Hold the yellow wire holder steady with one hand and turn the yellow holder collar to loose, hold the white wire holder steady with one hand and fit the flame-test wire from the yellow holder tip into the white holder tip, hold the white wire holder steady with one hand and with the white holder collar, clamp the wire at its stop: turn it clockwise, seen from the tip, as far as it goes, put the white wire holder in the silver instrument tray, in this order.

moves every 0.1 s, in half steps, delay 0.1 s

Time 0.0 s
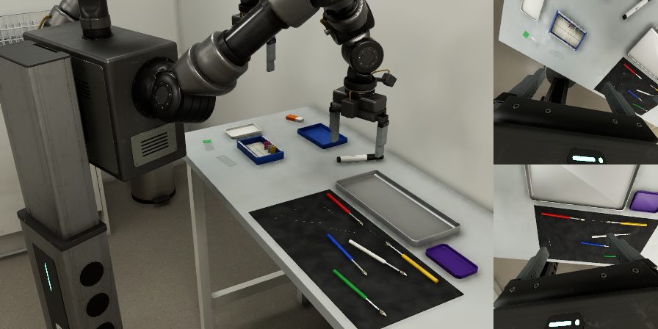C527 R561638543500600500571500430110e536533496 L505612619500600500571500430110e438526630

hold
R500494500 L500494500
R500482500e500482500 L500482500e500482500
R500464500e500464500 L498464501e500464500
R498450501e498452501 L498450501e498452501
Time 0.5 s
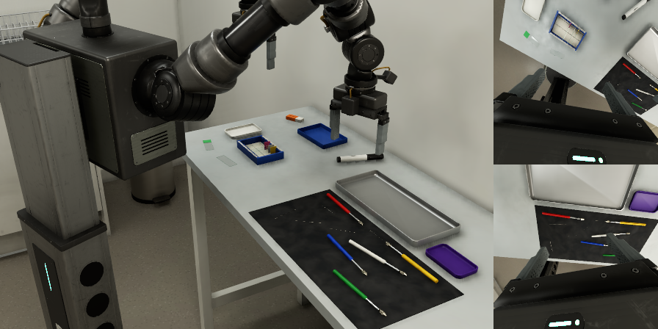C527 R561634543500600500571500430110e535529496 L505608619500600500571500430110e438522630

R498446501e496452499 L498446501e497452499
R498448501e497454499 L500448500e497454499
R500454500e499456498 L500454500e499456498
R500458500e500458500 L500458500e500458500
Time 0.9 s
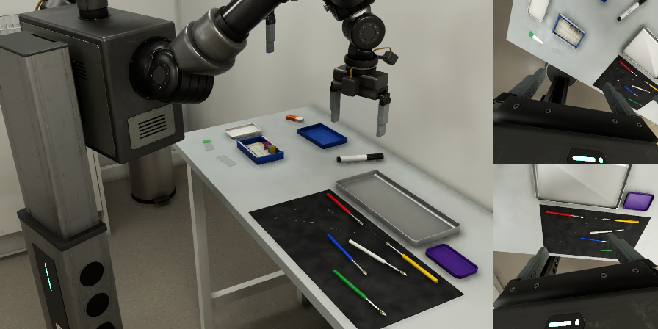C527 R561623543500600500571500430110e535519496 L504598619500600500571500430110e437512629

R500466500e503460501 L500466500e503460501
R500478500e508470504 L500478500e506468504
hold
hold
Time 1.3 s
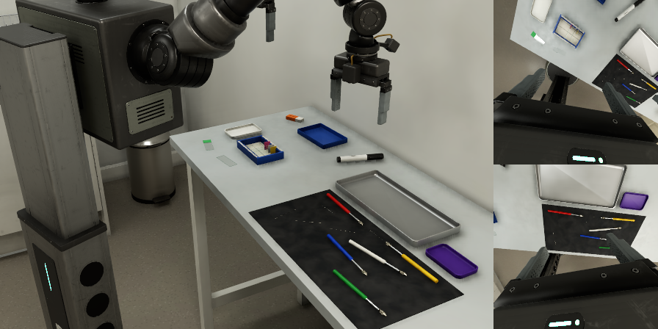C527 R561618543500600500571500430110e536513497 L504593619500600500571500430110e438506630

hold
hold
hold
B500500496
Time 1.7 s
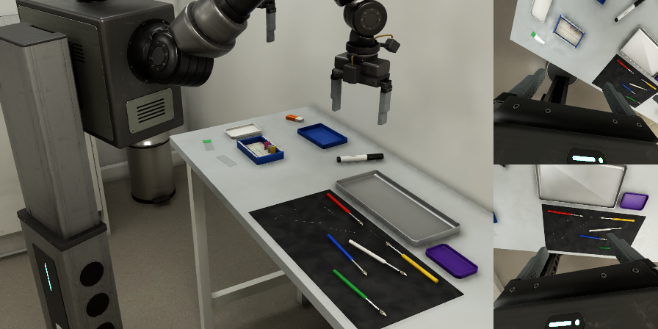C527 R561618543500600500571500430110e536513497 L505593619500600500571500430110e438506630

B500500486
B500500470
R501500496 L501498496 B500500454
R499500492 B500500442
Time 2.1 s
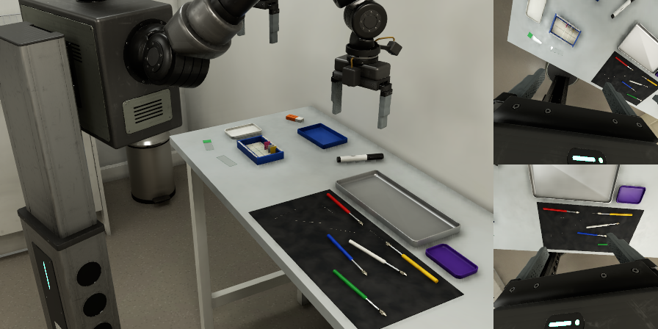C527 R560618532500600500565500424110e531513487 L509593612500600500565500424110e444506628

L500498494 B500500433
B500500428
R498498501 L500500500 B500500426
R498498501 B500500430
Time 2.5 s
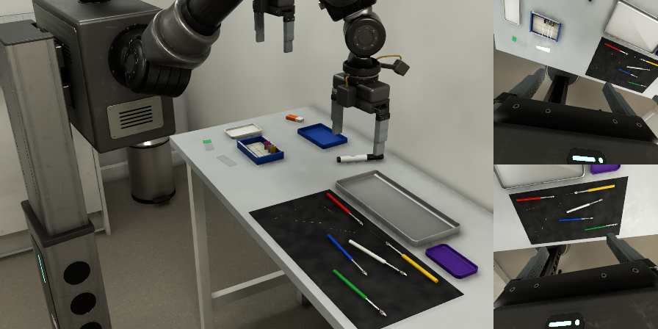C527 R552618501500600500549500413110e514513464 L519593590500600500549500413110e458506619

B500500436
B500500447
L499500503 B500500460
R501498504 B500500476
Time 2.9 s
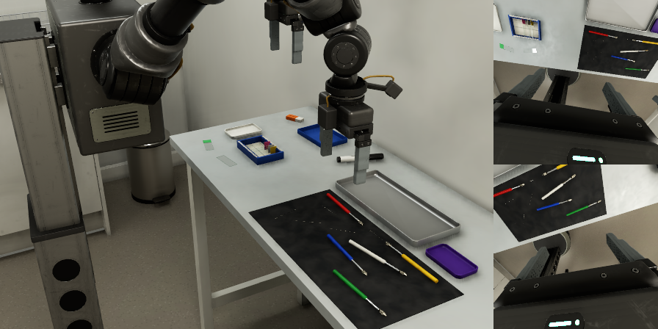C527 R542618479500600500534500406110e498513448 L523593572500600500534500406110e468506610

R502498508 L498500507
hold
L500500506
hold
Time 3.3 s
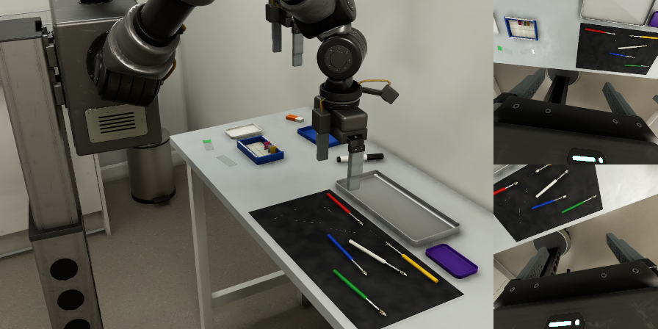C527 R541618478500600500532500405110e497513447 L524593571500600500532500405110e469506610

hold
hold
hold
hold
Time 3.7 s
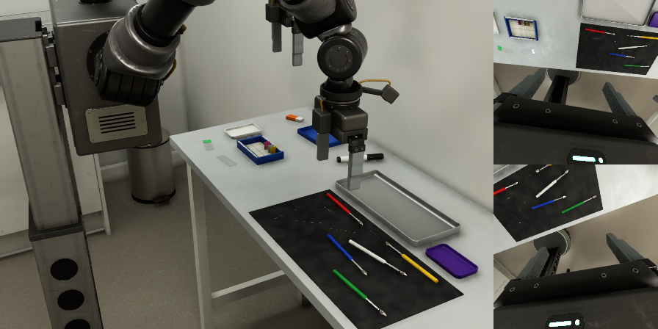C527 R541618477500600500532500405110e497513447 L524593570500600500532500405110e469506610

R501500502500500500460 L500512515493496498460
R500500500500500500460 L502524525486492494460
R499500503500500500460 L503532535473488488460
R499498504500500500460 L505538541462484485500
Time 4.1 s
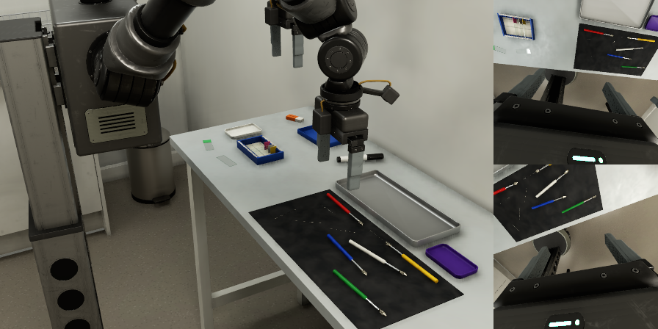C527 R541618477500600500533500405091e497513447 L524597574504599490537490408096e471507623

R499498504500500500466 L504540545453480484460
L504542545449478485460
L504542545448478487460
R499500498 L504542545448478489463
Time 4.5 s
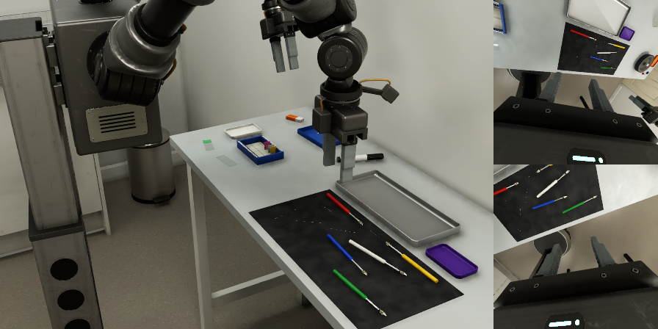C527 R541618478500600500533500405057e497513447 L525606584518589458547455424039e472519657

L505542547449480491500
L503540547447482492500
L503540549445484493500e463624626
L502540552444486495500
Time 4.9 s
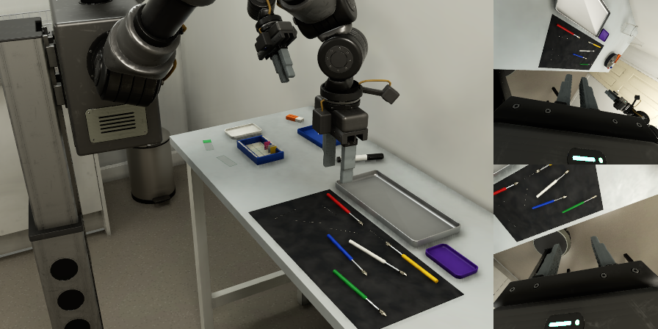C527 R541618477500600501532501405057e497513447 L526614593530567432552429453016e467541685

L501538550444488497500
L503536549444488497500
L503534547444490497500
L501530544444492497500
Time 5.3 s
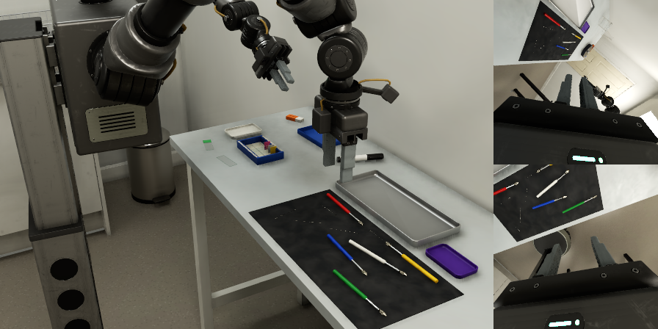C527 R541618478500600500532500405057e497513447 L526622604538535414553416489016e457569701

L500524540445494499500
L501522535449496500500
L500520532464500499500e484570501
L500516525477500499500
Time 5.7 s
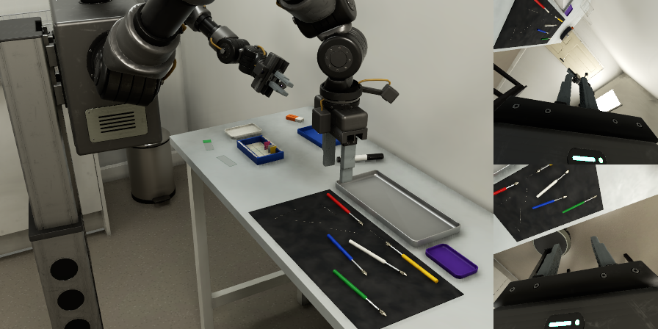C527 R541618478500600500532500405057e497513447 L526627612541505409553417519016e450590704

L500508513
L501504502496500499500
hold
hold
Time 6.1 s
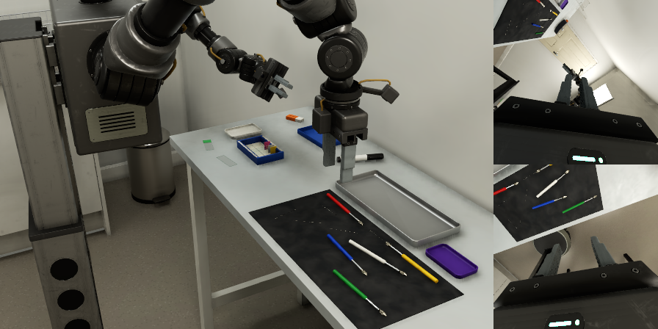C527 R541618478500600500533500405057e497513447 L527628614541500409552418524016e449593704

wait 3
R499500498
R500498494502498499500
R502498487502494499500
R501498483504492499500
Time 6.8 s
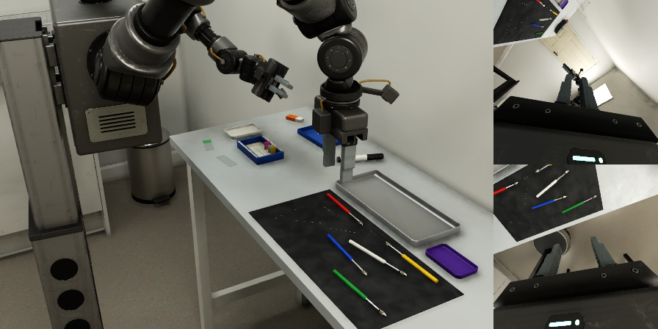C527 R541618477500600501534501406057e496514445 L527628614541500409552418524016e449593704

R501500479504490499500
R500500475505488496500
R501502470507486496500
R500504466509484495500
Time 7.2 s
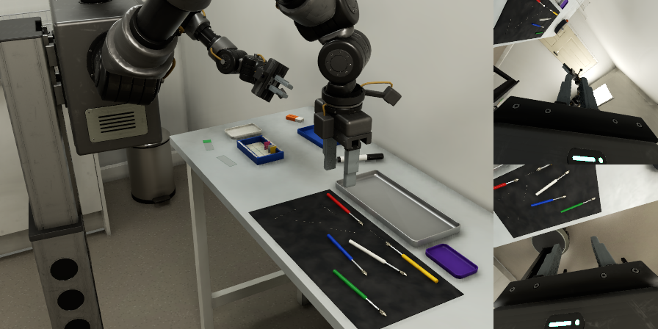C527 R541618472502600505541504409057e492516440 L527628614541500409552418524016e449593704

R499506465510480497500
R498508463509478495500
R497512463511474494500
R495518464513472494500
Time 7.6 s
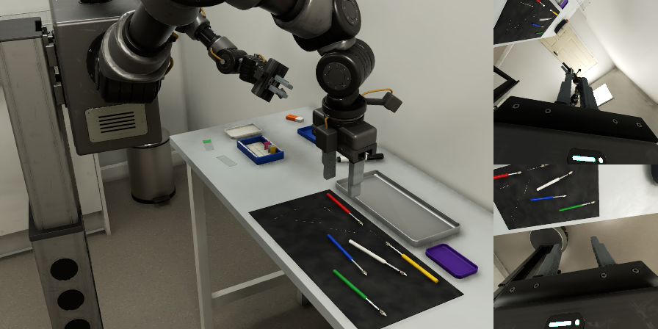C527 R541619465504599512554508416057e486521431 L527628613541500409552418524016e449593704

R493522465514470491500e469546451
R492528469516466491500e469554449
R491534473515462489500e472558452
R491540478515460489500e477562455
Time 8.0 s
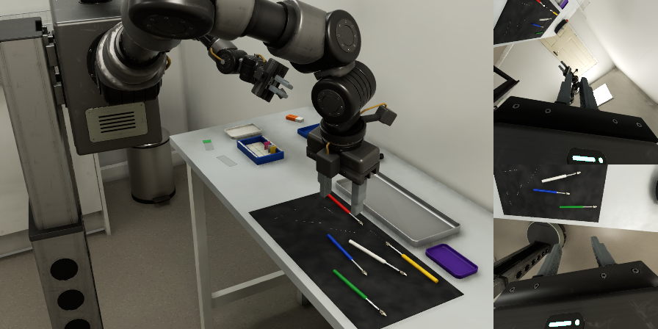C527 R539625458505597524573513432057e480532421 L526628613541500409552418524016e449593704

R491546486517458486500e480568458
R491552497518452484500e483574459
R493556504519450481500e489578466
R494558513520446479500e497582472
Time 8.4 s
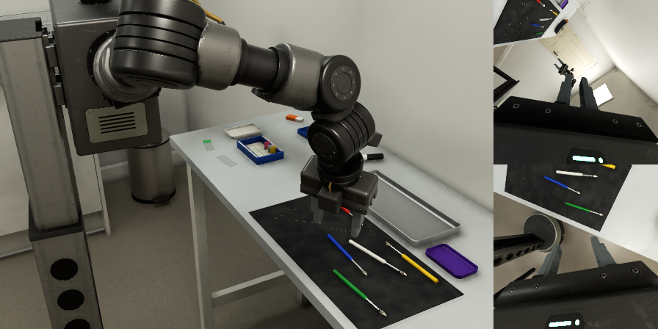C527 R538634456506592538591511461057e477547413 L527628614541500409552418524016e449593704

R495562525519444475500e503584478
R497562537520440472500e509584482
R500562546520438470500e520586491
R503560554521436466500e524584496
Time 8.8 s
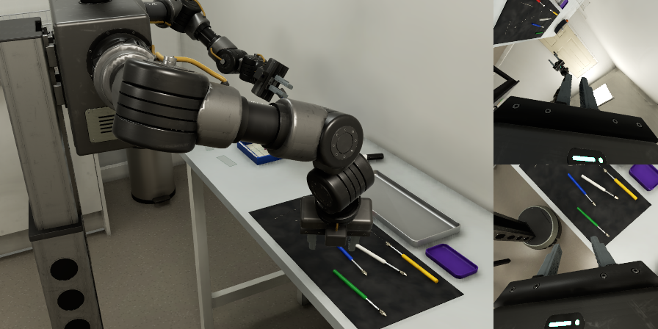C527 R537647461502585553600496502057e479565409 L527628613541500409552418524016e449593704

R504558564520436464500e533580506
R504554572519434462500
R507550580521430460500
R506546582520430458500e551564528
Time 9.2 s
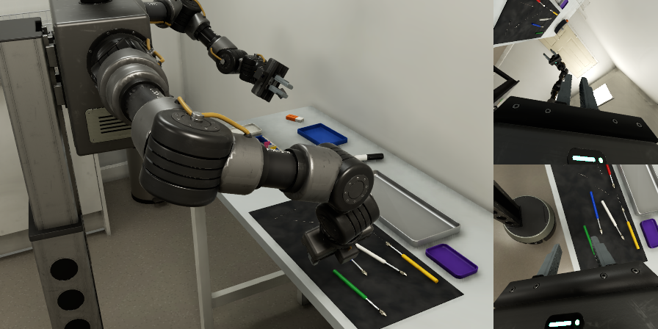C527 R538659475495576565584468544057e487581412 L527628613541500409552418524016e449593704

R508538584521430453500e561552533
R513530586519428450500e564540540
R508526584518428452500e565536546
R512520582518428450500e569526551
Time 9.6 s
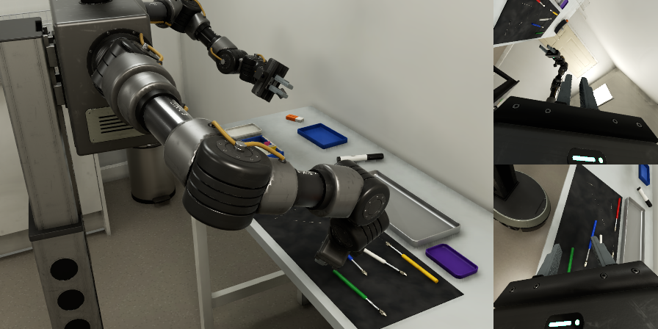C527 R540667492484570570537439570057e500591420 L527628613541500409552418524016e449593704

R512516576518430450500e565516552
R515514571518430450500e565506557
R516512562513430450500e568498560
R522508554511432450500e564488561
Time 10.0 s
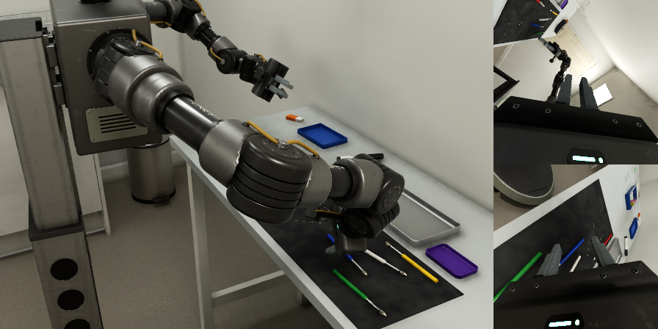C527 R542670508473569568478427565057e514592432 L527628614541500409552418524016e449593704

R526508542507432451500e563482564
R531508530504434453500e554474562
R536508520497438453500e546470559
R543506509494442456500e542464558
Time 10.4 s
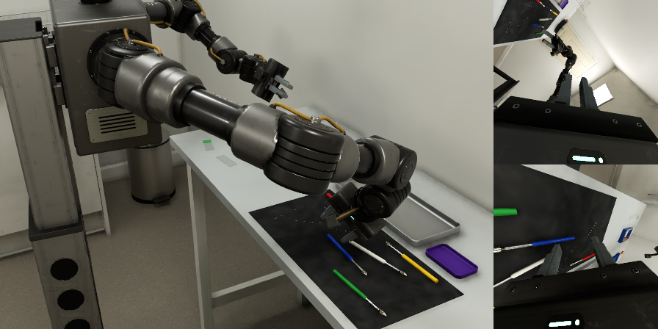C527 R548672516468576556428442538057e526588445 L527628614541500409552418524016e449593704

R549504497490444457500e539462555
R555498488487446460500e534460554
R557494482485448461500e531458549
R560490477483452466500e528458548
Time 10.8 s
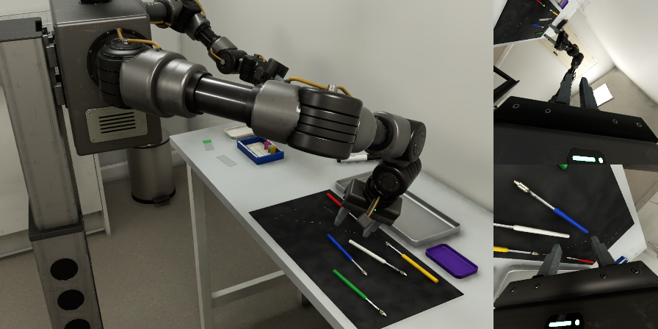C527 R559673515474589538405469507057e533579456 L527628614541500409552418524016e449592704

R560486472481454468500e521460546
R560482470480458471500e517460541
R556476471479462473500
R550476471480468477500
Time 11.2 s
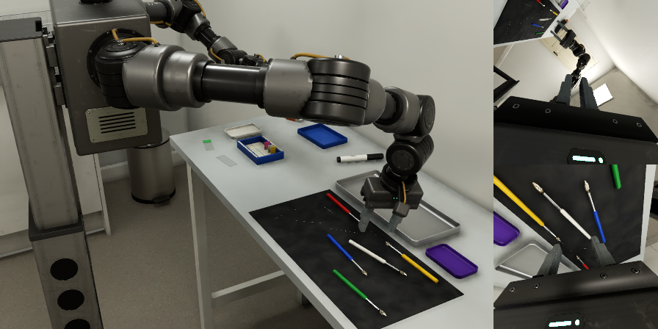C527 R571669509486597520403490478057e537571464 L527628614541500409552418524016e449593704

R546474475481472481500
R541476476484476484500
R534478481486480488500
R524482484489484491500
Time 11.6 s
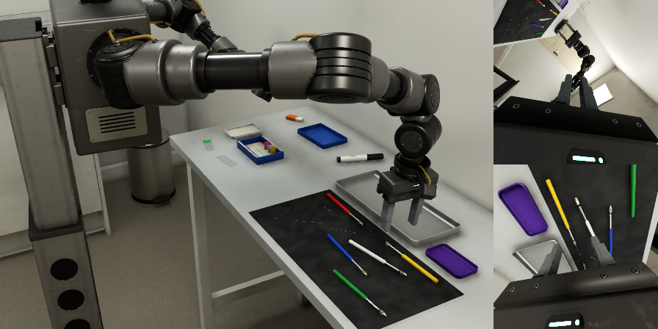C527 R581664504496600506408499460057e538566469 L527628614541500409552418524016e449593704

R517486488491490492500
R510492493494494496500
hold
hold
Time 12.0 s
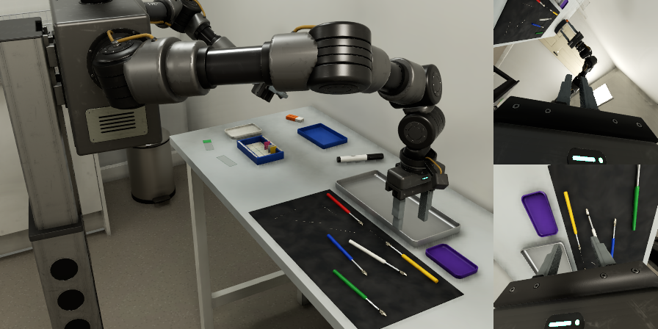C527 R584662502500600500411500454057e538564471 L527628614541500409552418524016e449593704

hold
R501532502500500500466
R501564502
R498584501
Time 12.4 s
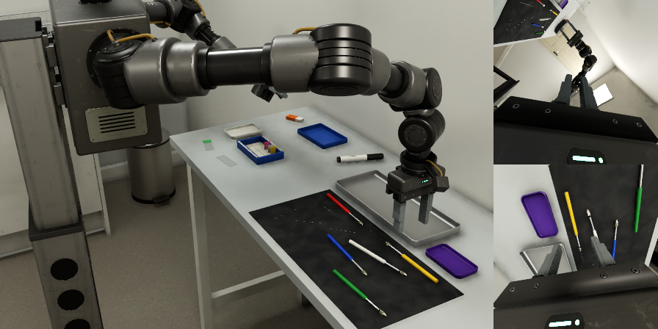C527 R584668502500600500411500454045e539568472 L526628614541500409552418524016e449593704

R501580502502500499500
R501566502
R500550500
R498530501
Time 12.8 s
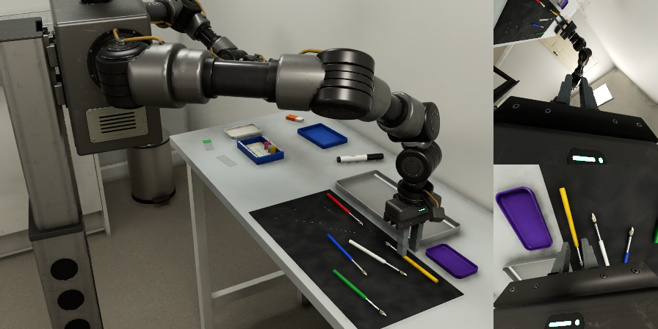C527 R584682502500600500411500454023e540577475 L527628613541500409552418524016e449593704

R498518501
R500510500
R500510500
R500506500
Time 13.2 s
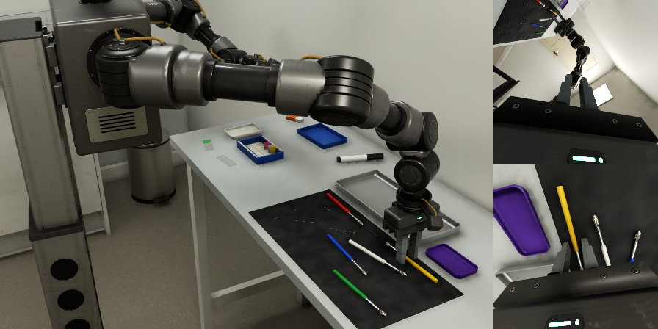C527 R584686502500600500411500454023e540580476 L527628614541500409552418524016e449593704

hold
hold
R500502500500500500478
hold
hold
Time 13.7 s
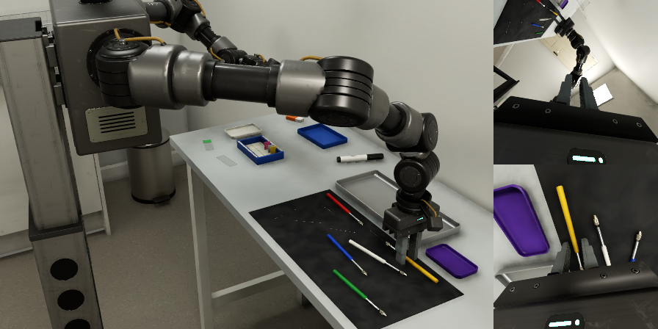C527 R584686502500600500411500454014e541580476 L526628614541500409552418524016e449593704

hold
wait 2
R500498500
R501468502
R497430505
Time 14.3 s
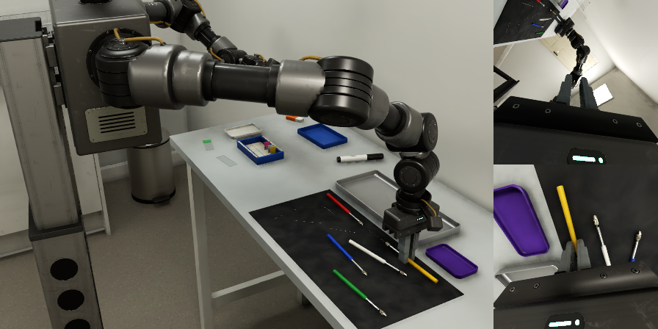C527 R584685502500600500411500454008e540578475 L527628614541500409552418524016e449593704

R488400521
R477392539500502500500
R464404564
R452422585499502503500
